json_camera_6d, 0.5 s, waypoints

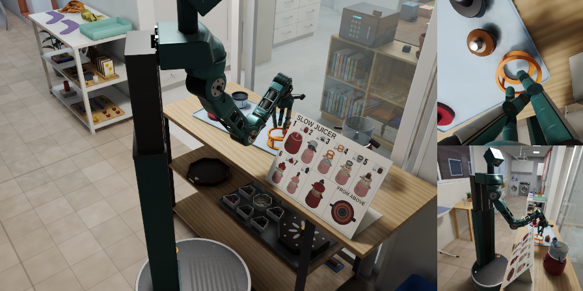R 280 -102 1843, 1 83 56, -30 54 -79, 37, tips 0 34 136, 20 12 163, -20 12 163. Base. Camera 1060, 0 -83 -56
{"arm": {"position": [0.280, -0.102, 1.843], "rotation": [0.955, 0.161, -0.250, -0.297, 0.537, -0.789], "gripper": 0.037, "thumb": [0.000, 0.034, 0.136], "index": [0.020, 0.012, 0.163], "middle": [-0.020, 0.012, 0.163]}, "base": [0.000, 0.000, 0.000]}

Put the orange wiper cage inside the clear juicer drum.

{"arm": {"position": [0.280, -0.079, 1.857], "rotation": [0.955, 0.161, -0.250, -0.297, 0.537, -0.790], "gripper": 0.031, "thumb": [0.000, 0.035, 0.135], "index": [0.016, 0.009, 0.162], "middle": [-0.016, 0.008, 0.162]}, "base": [0.000, 0.000, 0.000]}
